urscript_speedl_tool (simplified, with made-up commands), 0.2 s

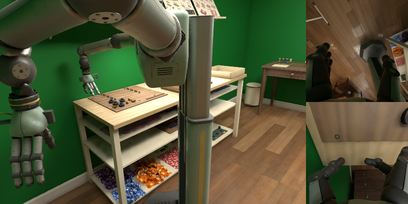R -504 424 1432, 0 100 -1, 72 -1 -70, 47, tips 0 -40 139, 23 102 129, 0 25 131, -23 102 129. L -302 299 429, 0 100 0, -15 0 99, 126, tips 0 76 145, 23 -74 147, 0 -74 147, -23 -74 147. Base. Camera 503, -2 34 94, 100 5 0

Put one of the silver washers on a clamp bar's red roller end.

right: speedl(in_tool([0.037, -0.038, 0.006, -0.02, 0.00, -0.24]), a=5)
right: rq_move(184)
right: set_thumb([0.000, 0.036, -0.023])
right: set_index([0.000, 0.000, 0.000])
right: set_middle([0.000, 0.002, 0.000])
right: set_ring([0.000, 0.000, 0.000])
left: speedl(in_tool([0.000, 0.000, 0.000, 0.00, 0.00, 0.00]), a=5)
left: rq_move(0)
left: set_thumb([0.000, 0.000, 0.000])
left: set_index([0.000, 0.000, 0.000])
left: set_middle([0.000, 0.000, 0.000])
left: set_ring([0.000, 0.000, 0.000])
set_base([0.000, 0.000, 0.00])
